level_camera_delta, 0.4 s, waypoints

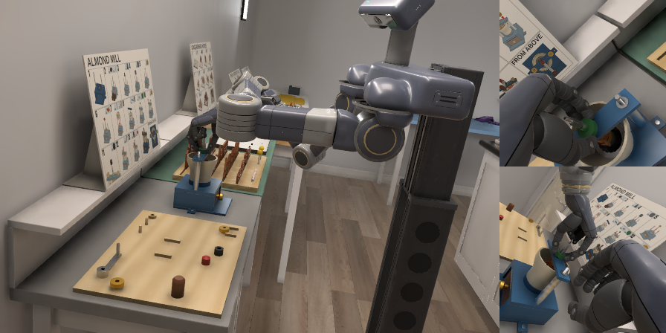R -31 333 1506, -27 85 -45, -39 -53 -75, 20, tips 15 30 124, 21 64 125, 4 64 125, -12 65 122, -28 67 109. L -93 370 1348, -2 100 4, 96 3 -29, 18, tips 14 -29 125, 24 -62 125, 6 -63 125, -10 -43 56, -22 -42 51. Base. Camera 549, 4 29 96, 99 -13 0

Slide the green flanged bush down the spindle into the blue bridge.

R500500500500500500501t500500500i500500499m500501499r500500500l500501500 L500504501500500500486t502488497i499507498m500505498r500500500l500500500 B500500500
